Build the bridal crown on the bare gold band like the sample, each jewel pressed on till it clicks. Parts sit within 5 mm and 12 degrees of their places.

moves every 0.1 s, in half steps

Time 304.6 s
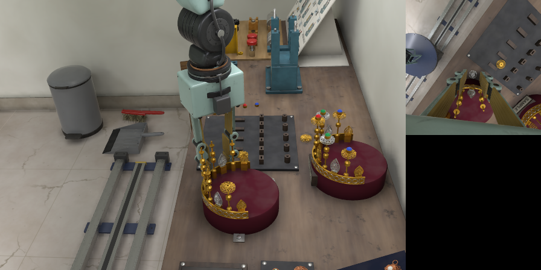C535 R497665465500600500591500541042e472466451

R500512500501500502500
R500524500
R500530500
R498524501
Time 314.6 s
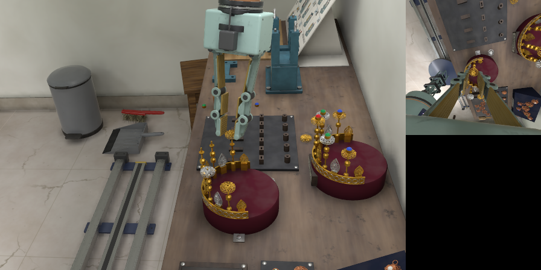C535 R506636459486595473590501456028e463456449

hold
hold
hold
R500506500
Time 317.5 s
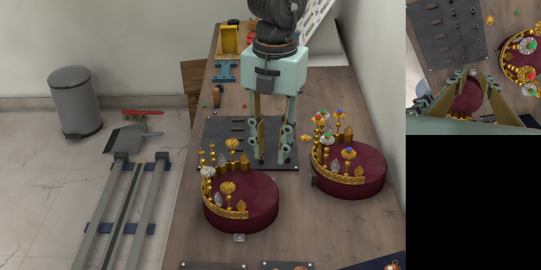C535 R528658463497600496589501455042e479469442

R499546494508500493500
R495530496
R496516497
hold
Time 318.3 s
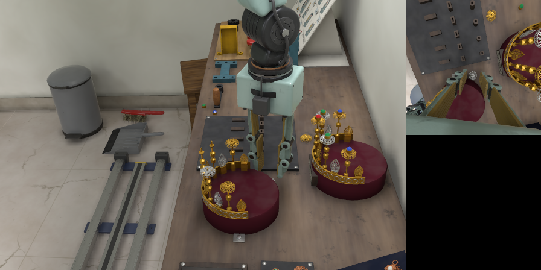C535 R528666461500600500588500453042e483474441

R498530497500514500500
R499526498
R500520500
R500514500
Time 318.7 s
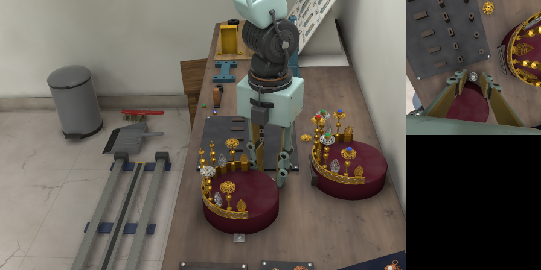C535 R527671461500600500585500448042e485478442

hold
R500502500
R500502500500500500460
R500502500500500500460
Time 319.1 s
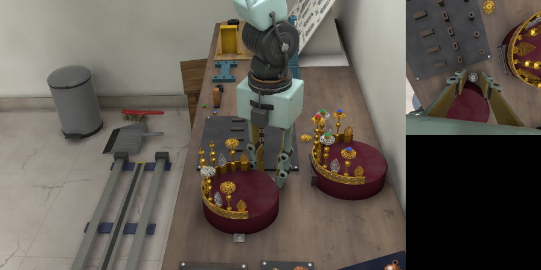C535 R527672461500600500585500448042e486479442

R500502500500500500460
R500502500500500500463
hold
hold
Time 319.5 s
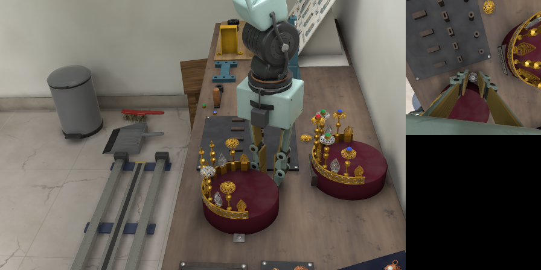C535 R527672461500600500585500448029e486479442

R500492500
R500476500
R499446503
R499414507
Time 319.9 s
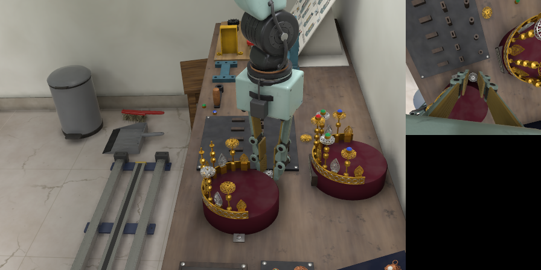C535 R527664461501600500585500448029e483474441

R489396509
R474392503
R454400496
R434408489
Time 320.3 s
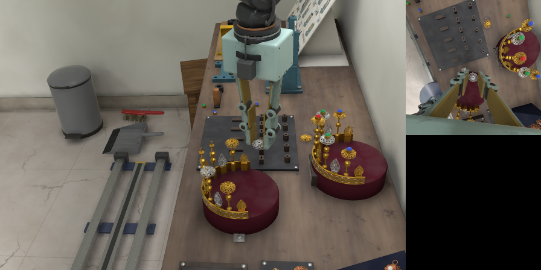C535 R520642461502600501585499448029e470456438

R419426483
R409444478
R414466477
R425486480
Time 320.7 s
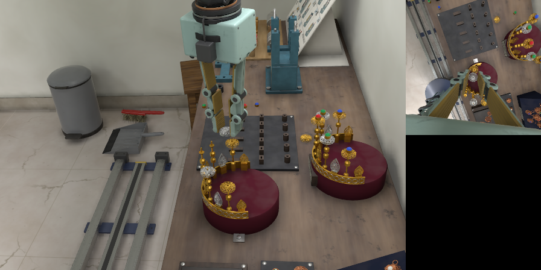C535 R502631457502600501585498448029e455442434

R446502485
R469512490
R485512494
hold
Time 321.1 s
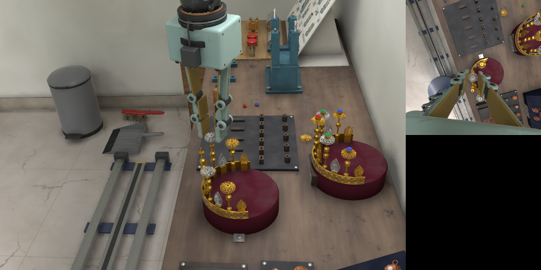C535 R496633455500600500585500448029e453440434

hold
hold
hold
R500508500
R500514500
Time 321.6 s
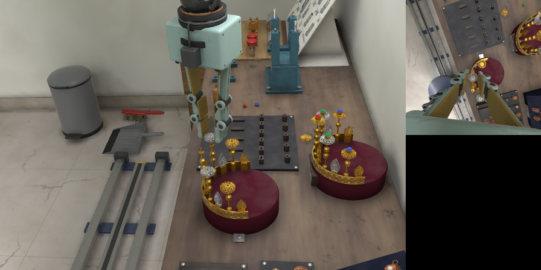C535 R496634455500600500585500448029e454441434

R500518500
R500516500
R500514500
R500512500
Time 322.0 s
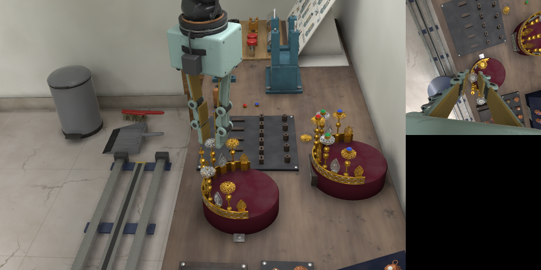C535 R496637455500600500585500448029e456443435

hold
hold
R500502500500500500513
hold
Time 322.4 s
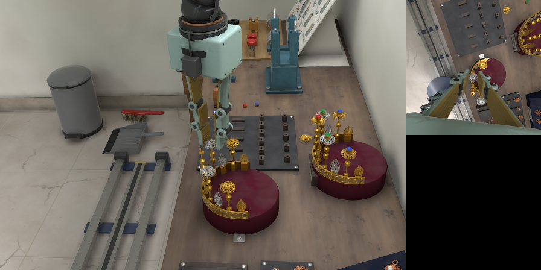C535 R496638455500600500585500448031e457444436

hold
hold
R500496500
R500486500
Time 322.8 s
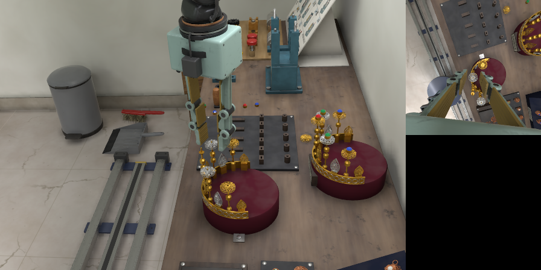C535 R496638455500600500585500448042e457444436

R505474504
R527470519500504500500
R550476536500510500500
R571492552500522500500
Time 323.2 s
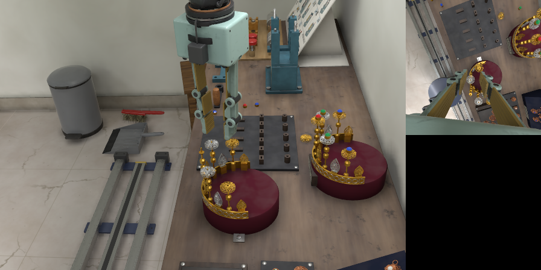C535 R501632459500600500584500445042e455442435

R582508564500530500500
R587520568500536500500
R586526566502542499500
R585530565503546496500
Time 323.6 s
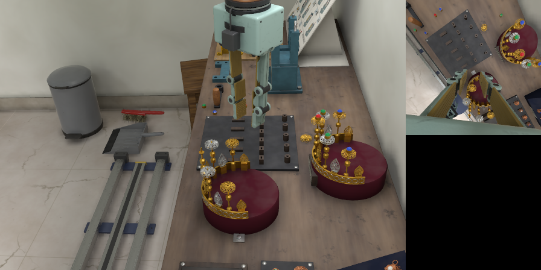C535 R519635473498600499566500425042e463452443

R586534564503546496500
R584540563503546496500
R581544562502546495500
R578550561502544495500
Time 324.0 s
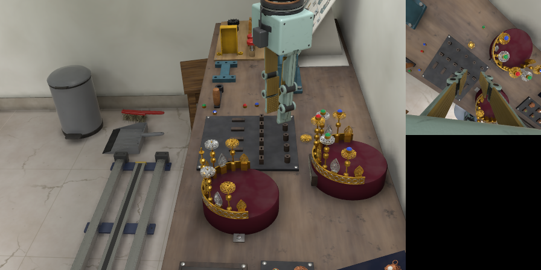C535 R537643486498600499537500407042e473468450

R577556560503542494500
R571562552504536495500
R561564546504528495500
R545564534503518494500
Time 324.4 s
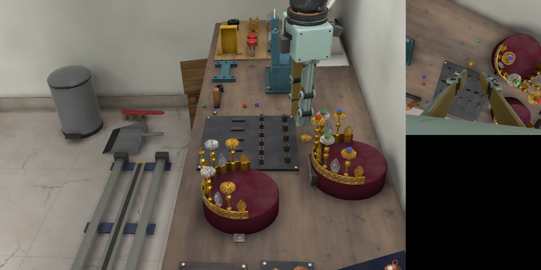C535 R552655498498600499511499401042e483486457

R528558521503510494500
R513540511
R505526504503500496500
R500512500
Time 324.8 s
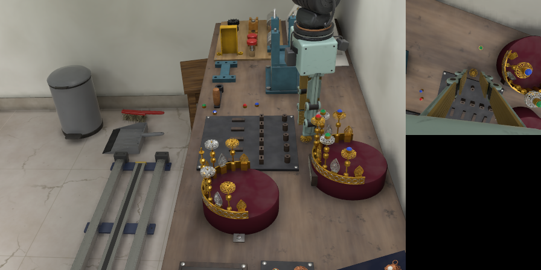C535 R556665501499600500506500400042e486495460

hold
hold
hold
R500514500
